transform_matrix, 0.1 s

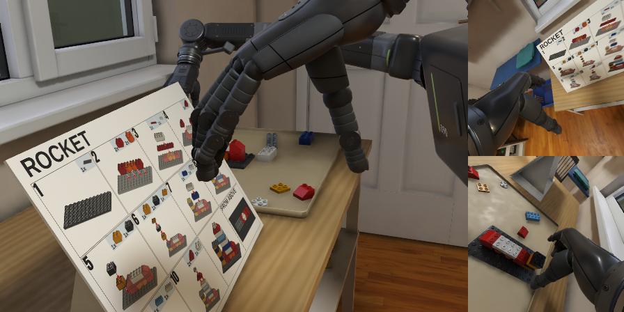R 638 -365 109, 0 0 -100, 21 98 0, 70, tips 15 -11 123, 15 105 124, 6 43 78, -10 41 66, -22 39 59. L 399 422 279, 0 0 -100, -100 0 0, 96, tips 15 12 123, 21 -106 124, 4 -106 125, -13 -107 122, -28 -104 102. Base. Camera 400 788 406, 10 -94 -32, -99 -10 -3
right matrix: -0.977 0.212 -0.001 0.638 0.212 0.977 0.004 -0.365 0.002 0.003 -1.000 0.109; gripper: 0.070; thumb: 0.015 -0.011 0.123; index: 0.015 0.105 0.124; middle: 0.006 0.043 0.078; ring: -0.010 0.041 0.066; little: -0.022 0.039 0.059
left matrix: 0.000 -1.000 -0.002 0.399 -1.000 0.000 0.000 0.422 0.000 0.002 -1.000 0.279; gripper: 0.096; thumb: 0.015 0.012 0.123; index: 0.021 -0.106 0.124; middle: 0.004 -0.106 0.125; ring: -0.013 -0.107 0.122; little: -0.028 -0.104 0.102
base: 0.000 0.000 0.000

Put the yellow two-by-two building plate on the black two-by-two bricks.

right gripper: 0.071; thumb: 0.015 -0.012 0.123; index: 0.015 0.106 0.124; middle: 0.006 0.044 0.075; ring: -0.010 0.040 0.065; little: -0.021 0.039 0.059
left matrix: 0.000 -1.000 -0.002 0.399 -1.000 0.000 0.000 0.423 0.000 0.002 -1.000 0.279
